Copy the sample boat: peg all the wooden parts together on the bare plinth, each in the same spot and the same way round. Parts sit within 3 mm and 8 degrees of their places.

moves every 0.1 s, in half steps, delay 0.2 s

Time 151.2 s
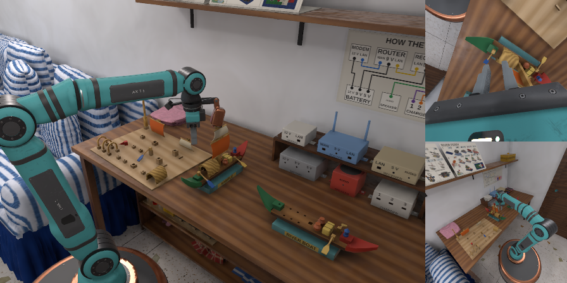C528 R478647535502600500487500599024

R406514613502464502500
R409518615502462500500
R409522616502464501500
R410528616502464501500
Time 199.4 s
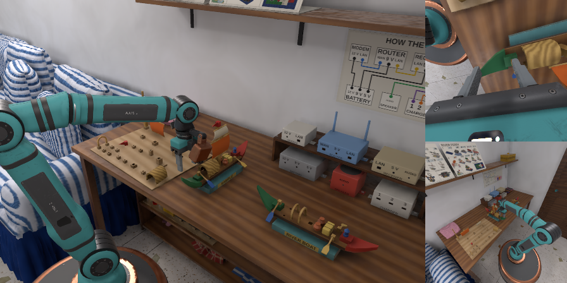C528 R470671528501600499567500574062

R376500586
R377500591
R380500594
R382500596503502503500
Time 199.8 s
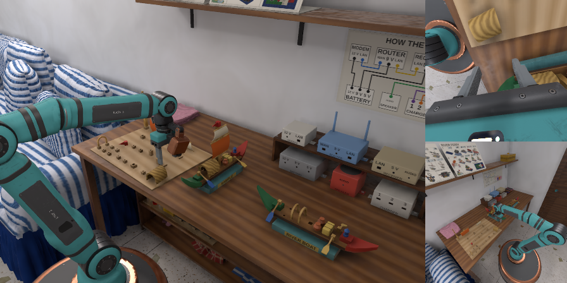C528 R450672541501600499567500574062

R384500598
R384500601
R386500603
R387500605
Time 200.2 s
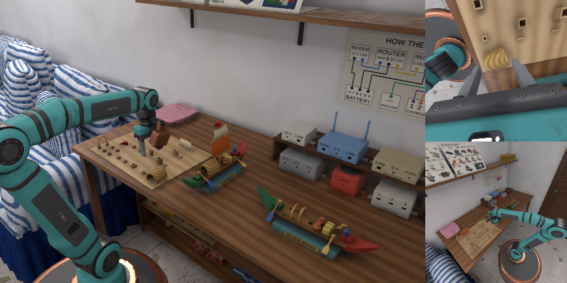C528 R432672556501600499568500574062

R387500605
R387500605
R386500606
R386500606
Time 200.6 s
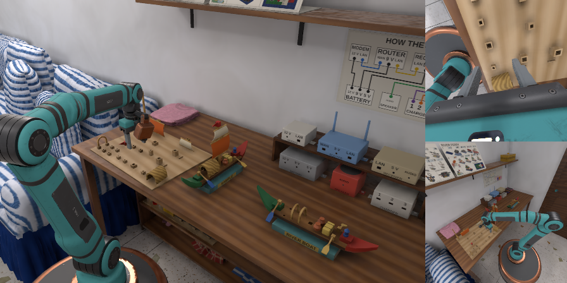C528 R414672573501600500568500573062

R386500606501502501500
R387500605
R386500603
R384502601
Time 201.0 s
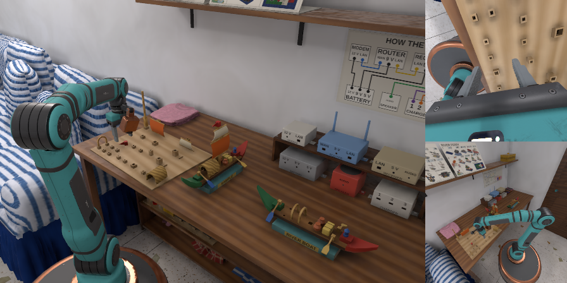C528 R396673589501600500568500573062

R381504598
R384510593
R392518583
R413530565
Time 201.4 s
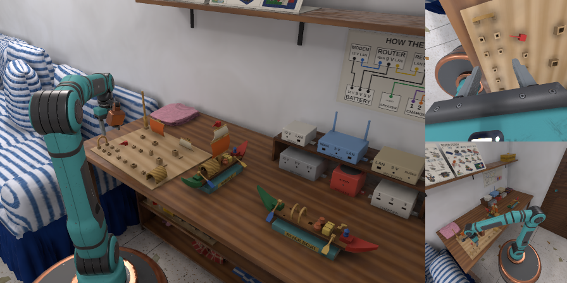C528 R378674605501600500568500573062

R436536546
R462536527
R483528514
R493516504
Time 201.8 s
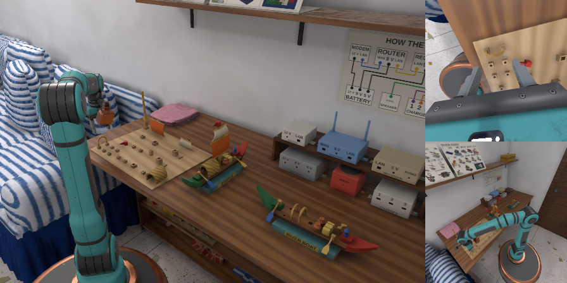C528 R366679614501600500568500573062

R499508501501500501500
R499502499
hold
hold
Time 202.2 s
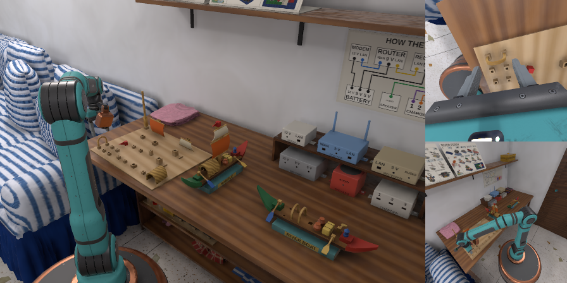C528 R365681615500600500568500573062

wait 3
R503498497
hold
hold
R502498496
hold
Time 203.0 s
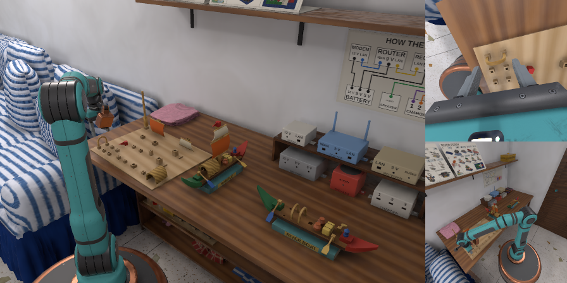C528 R366682614500600500568500573062

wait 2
R500526497
R499552499
R499566499
R499560499
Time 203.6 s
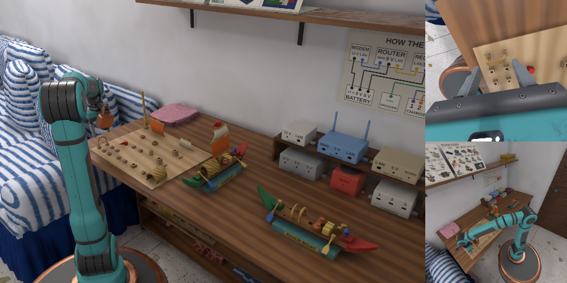C528 R366685614500600500568500573062

R500544497
R500528497
hold
hold
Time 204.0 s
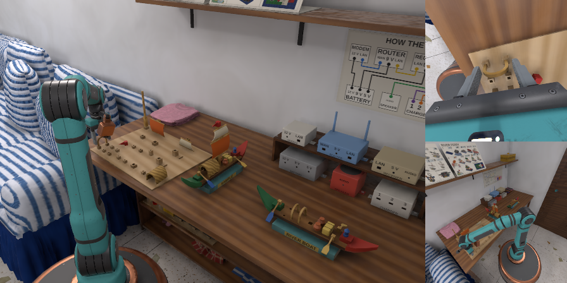C528 R366694614500600500568500573062

hold
R500498497500500500460
R500498497500500500460
R500498497500500500460
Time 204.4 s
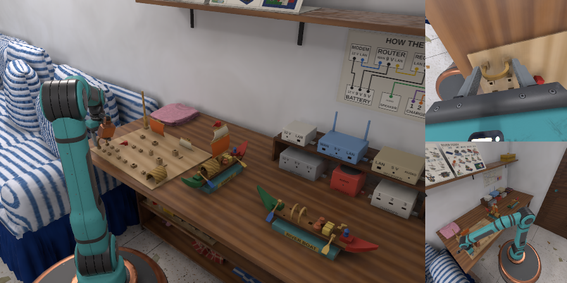C528 R366695614500600500568500573055

R500498497500500500490
R500498497500500500490
R500498497500500500490
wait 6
R500480497
R502464496
R516448488
R533442474
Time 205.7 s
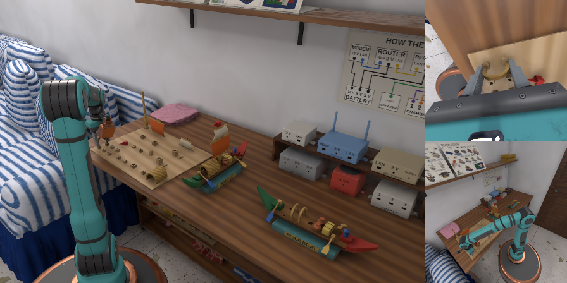C528 R366694614500600500568500573049

R564444451
R589452431
R606462414
R612472406
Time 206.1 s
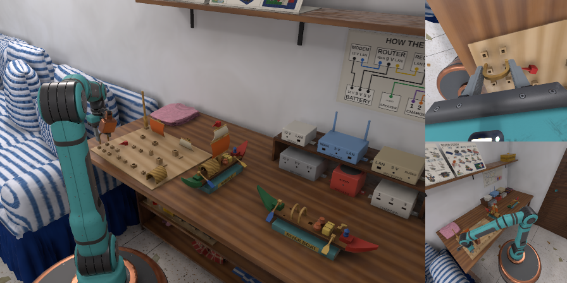C528 R372685610499600500568500573049

R614478402
R612480398
R613482395
R611482394
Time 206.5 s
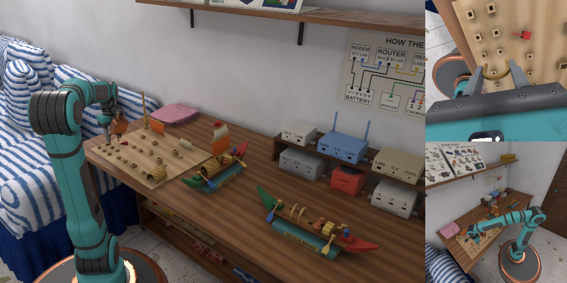C528 R390681596499600500568500573049

R611482394500498497500
R611482394
R610482392
R611482393
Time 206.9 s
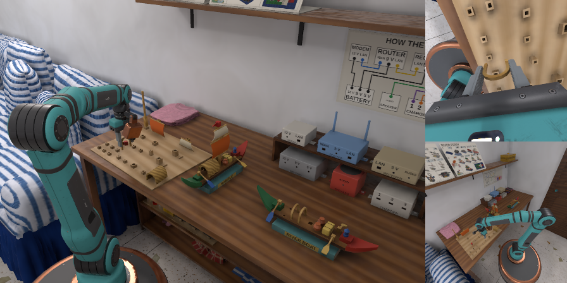C528 R407678579499600501568500573049

R610484395
R611482396
R611482396
R615482398
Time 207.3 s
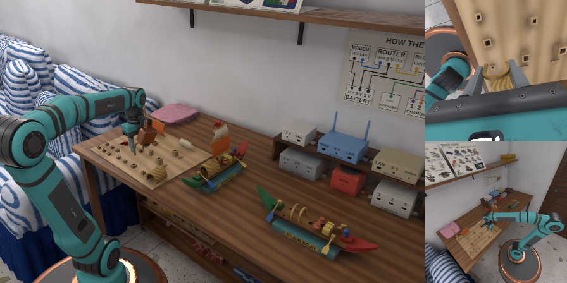C528 R425675562499600501568500574049

R617482399499498499500
R619484402
R621484407
R623482409
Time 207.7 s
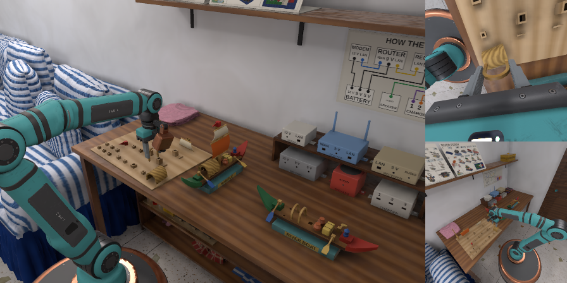C528 R443673547499600502567500574049

R625482412
R628482415
R631482418
R632482420
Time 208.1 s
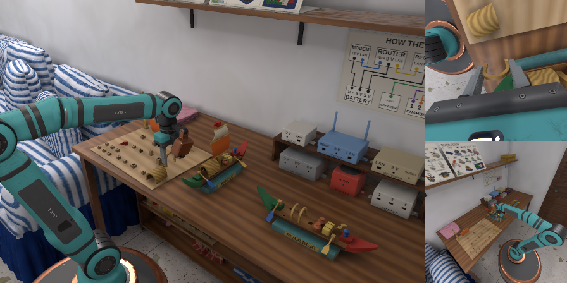C528 R463670533499600502567500574049

R635482423
R636484424497498497500
R636484427
R637482429
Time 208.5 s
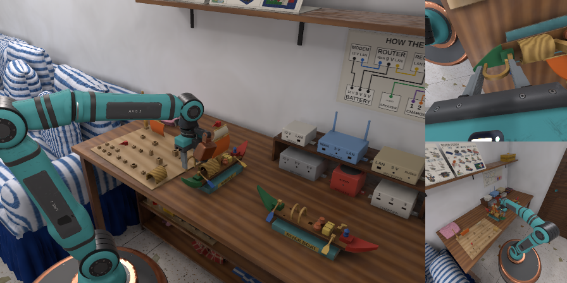C528 R484667520499600501567500574049

R639482431
R640482432
R640484432
R638484432
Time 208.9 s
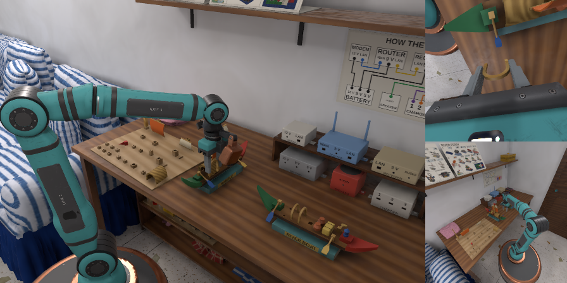C528 R505665509500600501566500575049

R637484432
R636486431500498500500
R636492428
R635500427
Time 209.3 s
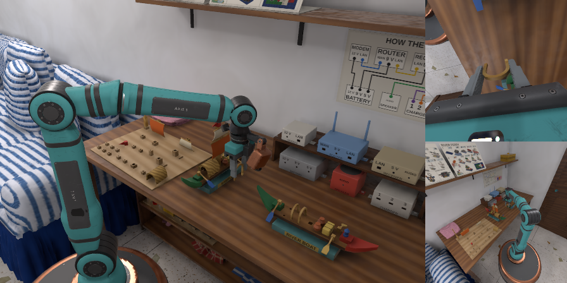C528 R527662499500600501566500575049

R629516425
R622532427
R604556434
R583574447
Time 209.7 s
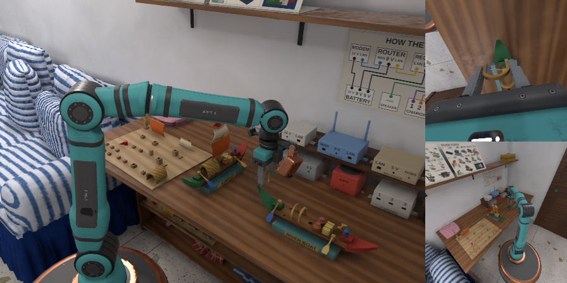C528 R549663487499600501566500575049

R552578466
R527570479
R511552491
R502534496
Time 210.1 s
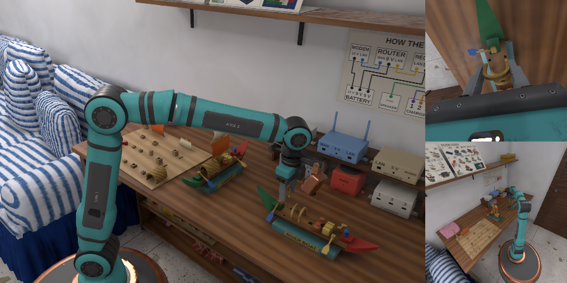C528 R562674479499600501566500575049

R500518500
hold
hold
R497498500
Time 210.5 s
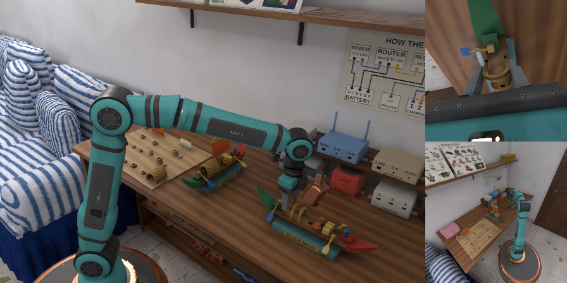C528 R563680478499600501566500575049

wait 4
R494496502
hold
hold
hold
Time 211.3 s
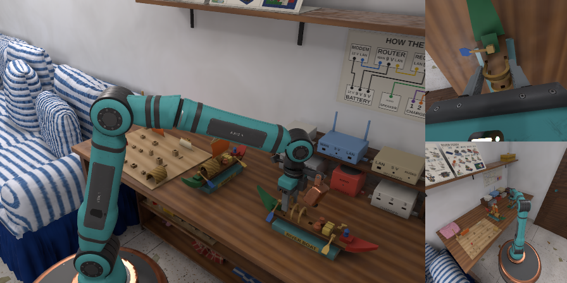C528 R563681479499600501566500575049

hold
R497502500500500497500
R497506500499500496500
R497510500
R497510500497500497500
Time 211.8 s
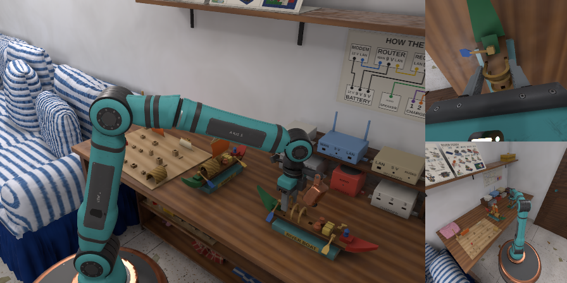C528 R563681479500600501566499575049

R497510500
R497508500
hold
R500502500
